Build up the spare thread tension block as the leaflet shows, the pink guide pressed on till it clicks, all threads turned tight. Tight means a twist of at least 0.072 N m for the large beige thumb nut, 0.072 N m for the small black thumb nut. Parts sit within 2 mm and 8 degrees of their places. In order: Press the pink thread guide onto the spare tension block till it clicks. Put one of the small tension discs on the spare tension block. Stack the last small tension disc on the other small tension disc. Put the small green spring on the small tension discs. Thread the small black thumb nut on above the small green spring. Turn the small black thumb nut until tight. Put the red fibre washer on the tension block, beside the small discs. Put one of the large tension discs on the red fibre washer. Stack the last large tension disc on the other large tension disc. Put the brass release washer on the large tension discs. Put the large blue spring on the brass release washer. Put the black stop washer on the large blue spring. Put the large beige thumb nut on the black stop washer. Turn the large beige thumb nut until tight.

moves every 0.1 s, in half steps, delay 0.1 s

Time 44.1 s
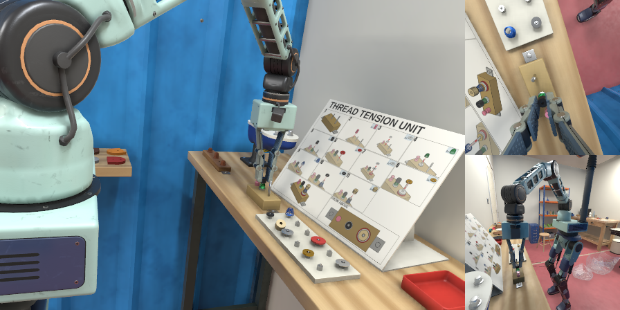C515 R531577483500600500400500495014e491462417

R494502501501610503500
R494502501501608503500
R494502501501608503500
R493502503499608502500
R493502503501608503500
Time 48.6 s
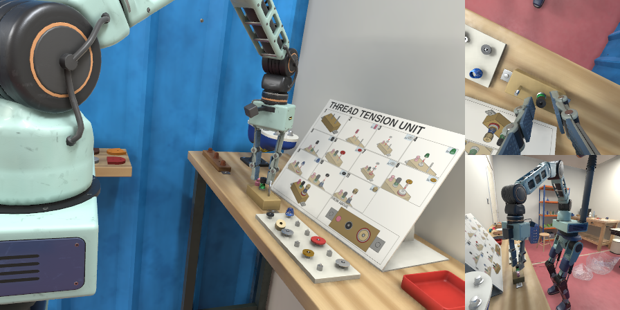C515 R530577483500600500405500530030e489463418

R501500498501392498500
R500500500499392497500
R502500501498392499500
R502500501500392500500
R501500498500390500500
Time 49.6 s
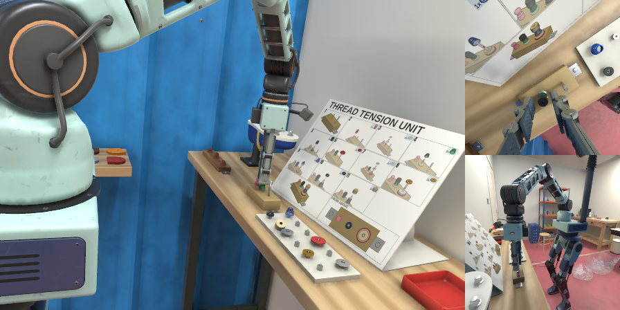C515 R530577483500600500520500402030e503466410

R499500502501390498500
R501500498501392498500
R501500498498400499500
R500500500498438499500
R499500502500478500500
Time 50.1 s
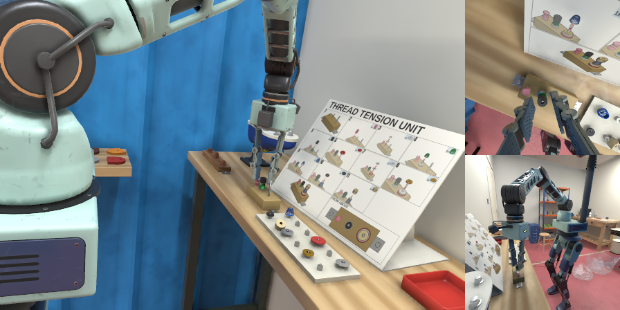C515 R530577483500600500592500462030e508469406

hold
hold
R500500500500502500479
hold
R500500500
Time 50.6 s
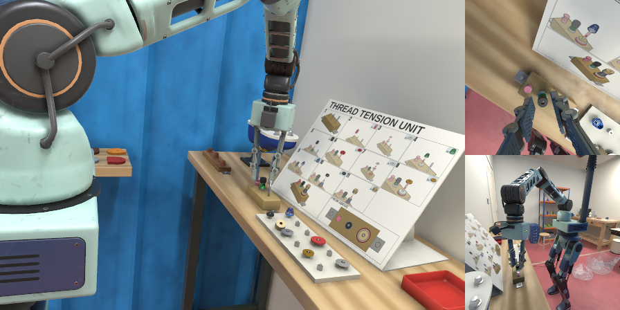C515 R530577483500600500594500465027e508469406

hold
hold
hold
R500500500500508500500
R500500500502546501504
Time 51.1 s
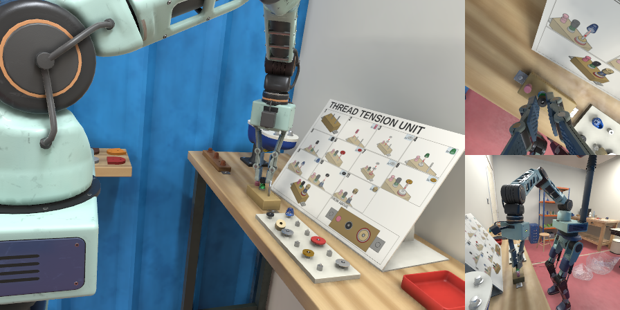C515 R530577483500600500593500464015e508469406

R500500500502586501500
R499500502500604500500
R499500502499608502500
R499500502502610501500
R499500502502610501500
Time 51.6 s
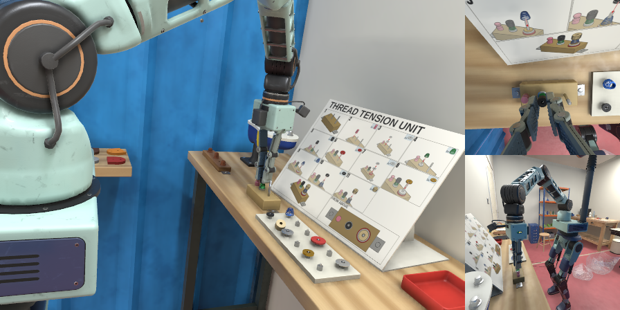C515 R530577483500600500534500406015e503466410

R499500502500610500500e471488519
R499500502500608500500
R497500501500608500500
R497500501502610501500
R497500501501610503500
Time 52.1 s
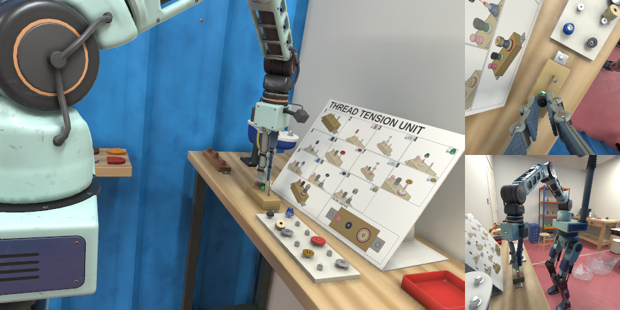C515 R530577483500600500435500424015e496463414

R496500502501608503500
R496500502500608500500
R496500502500610500500
R496500502501608503500
R496500502501610503500e469502518
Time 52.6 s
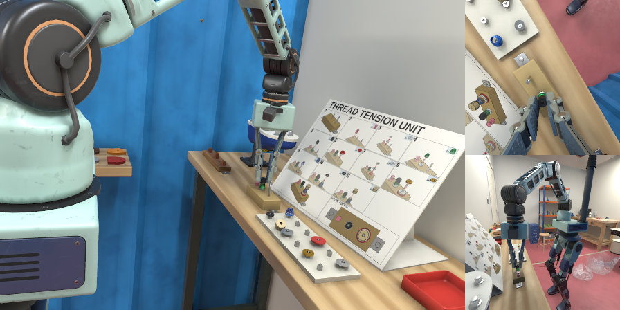C515 R531577483500600500404500527015e489463418

R496500502502610501500
R496500502502610501500
R496500502501608503500
R496500502501608503500
R495502504501610503500
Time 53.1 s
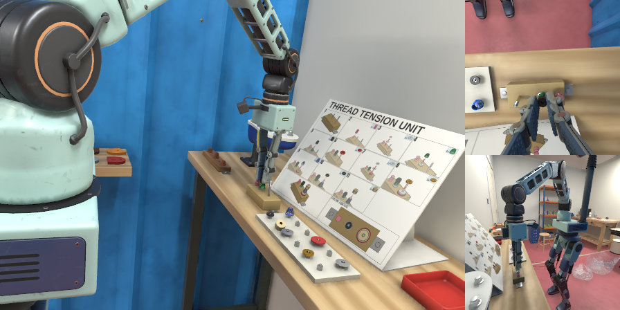C515 R531577483500600500466500594015e482464423

R495502504500610500500
R495502504500610500500
R493502503501608503500
R493502503501608503500
R493502503501610503500
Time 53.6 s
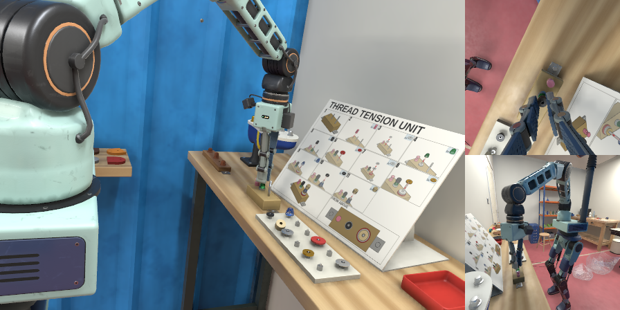C515 R531577483500600500565500576015e476466427

R493502503502608501500
R493502503502610501500e472514517
R493502503501608503500
R493502503501602503500
R493502503499562502500
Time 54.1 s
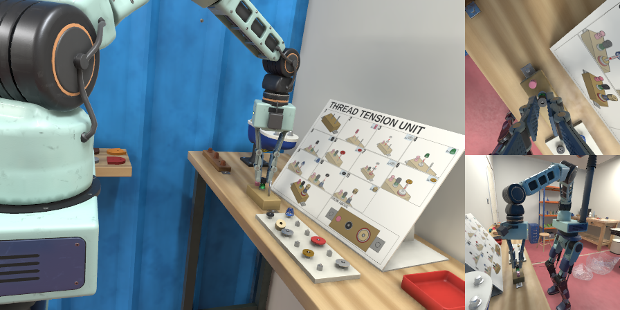C515 R531577483501600500599500483015e469469431

R493502503499522502500
hold
hold
R493502503502498501515
hold
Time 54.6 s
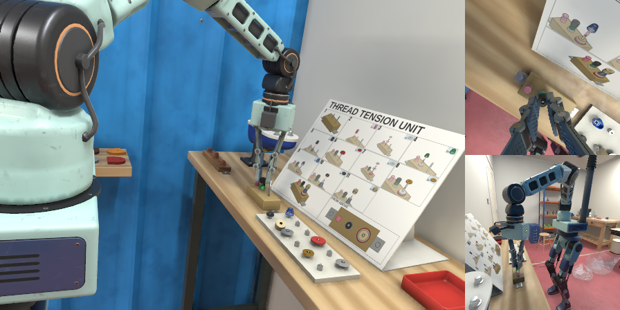C515 R531577483501600500593499464015e469470431

hold
R498502499499498502500
R501502498499490502500
R501502498498452499500
R501500498499412497500
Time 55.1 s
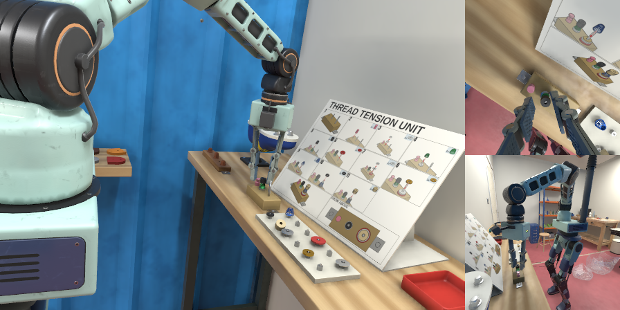C515 R530577483500600500596500473031e470470431

R500498500500396500500
R503498499500392500500
R501500498501392498500
R500500500501392498500e517490489
R500500500498390499500
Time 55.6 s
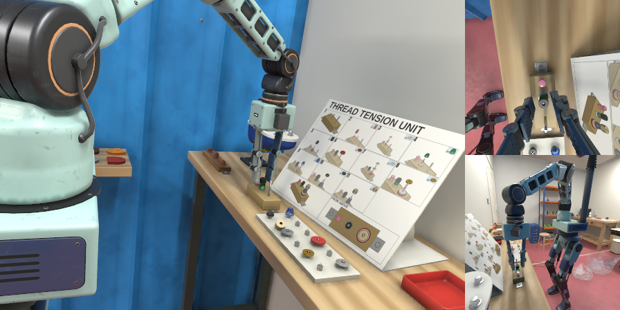C515 R530577483500600500575500566031e475466427

R500500500498390499500
R501500498500388500500
R501500498500390500500
R500500500501392498500
R499498502501390498500
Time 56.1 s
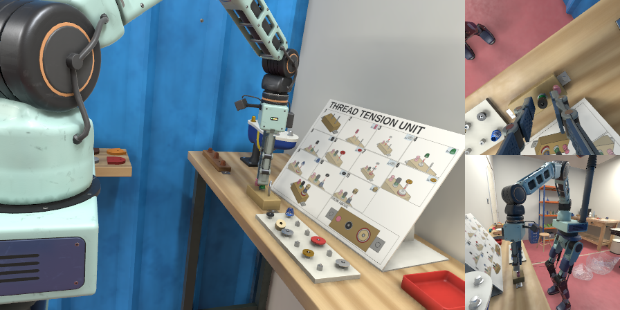C515 R530577483500600500480500598031e482464423

R500500500498390499500
R502500501498390499500
R501500498500392500500
R501498498500392500500
R500500500500392500500
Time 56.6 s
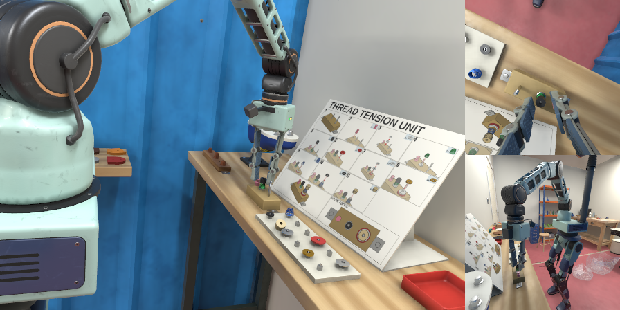C515 R530577483500600500405500531031e489463418

R500502500500392500500
R500500500499390497500
R500500500499392497500
R500500500500392500500
R501500498500390500500
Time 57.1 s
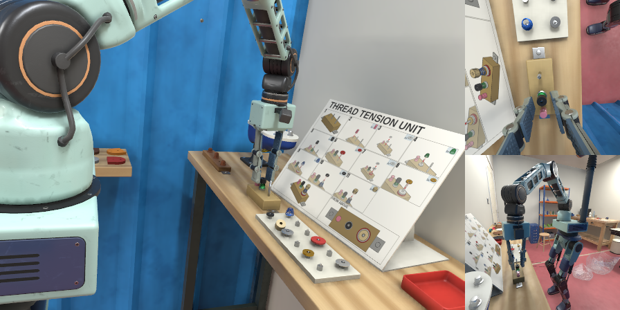C515 R530577483500600500425500434031e497464414

R501500498498390499500
R500502500498392499500e518508490
R502502501500390500500
R500500500500392500500
R500500500500392500500
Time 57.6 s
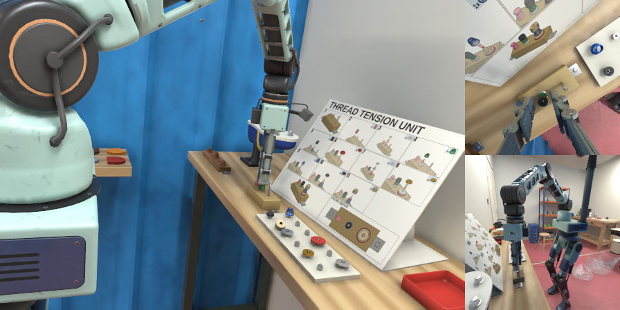C515 R530577483500600500520500402031e503466410

R500500500501392498500
R501500498501390498500
R501500498498398499500
R500500500498436499500
R499500502500478500500
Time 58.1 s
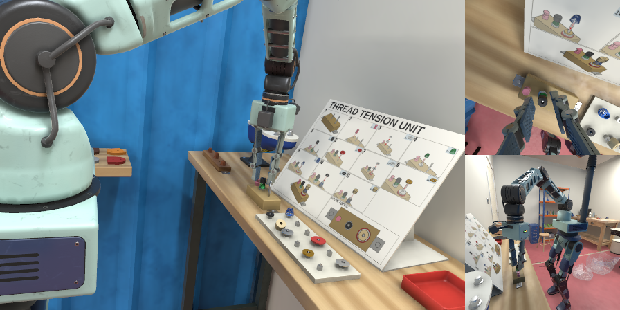C515 R530577483500600500592500462031e508469407

hold
hold
R500500500500502500479
hold
R500500500
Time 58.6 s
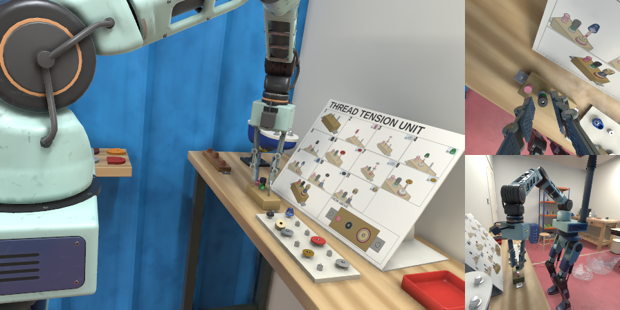C515 R530577483500600500594500465027e508469407

hold
hold
hold
R500500500500508500500
R500500500500546500500
